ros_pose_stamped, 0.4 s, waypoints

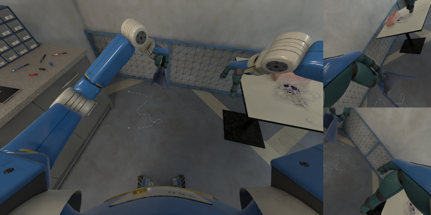R 504 -288 1121, 0 0 -100, 100 0 0, 96, tips 15 -12 123, 21 106 124, 4 106 125. L 641 -9 1108, 3 -3 -100, -71 70 -5, 0, tips 17 -42 122, 22 -56 126, 3 -52 123. Base. Camera 126 -2 1472, 60 -1 -80, -1 -100 0
right_pose: {position: {x: 0.5042, y: -0.2877, z: 1.1214}, orientation: {x: -0.708, y: -0.707, z: 0.000, w: 0.001}}
right_gripper: {position: 0.0960}
right_thumb: {thumb_x: 0.0150, thumb_y: -0.0120, thumb_z: 0.1231}
right_index: {index_x: 0.0212, index_y: 0.1056, index_z: 0.1243}
right_middle: {middle_x: 0.0040, middle_y: 0.1063, middle_z: 0.1253}
left_pose: {position: {x: 0.6413, y: -0.0094, z: 1.1075}, orientation: {x: -0.387, y: 0.922, z: -0.023, w: 0.009}}
left_gripper: {position: 0.0000}
left_thumb: {thumb_x: 0.0169, thumb_y: -0.0416, thumb_z: 0.1225}
left_index: {index_x: 0.0222, index_y: -0.0561, index_z: 0.1257}
left_middle: {middle_x: 0.0027, middle_y: -0.0515, middle_z: 0.1235}
base: {forward: 0.0000, left: 0.0000, turn_left: 0.000}

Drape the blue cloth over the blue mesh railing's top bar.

right_pose: {position: {x: 0.5048, y: -0.2877, z: 1.1212}, orientation: {x: -0.707, y: -0.707, z: 0.000, w: 0.001}}
left_pose: {position: {x: 0.6418, y: -0.0091, z: 1.1074}, orientation: {x: -0.391, y: 0.920, z: -0.023, w: 0.009}}
left_thumb: {thumb_x: 0.0195, thumb_y: -0.0718, thumb_z: 0.1060}
left_index: {index_x: 0.0187, index_y: -0.0301, index_z: 0.1126}
left_middle: {middle_x: 0.0043, middle_y: -0.0443, middle_z: 0.1187}
base: {forward: 0.0614, left: -0.0094, turn_left: -0.015}
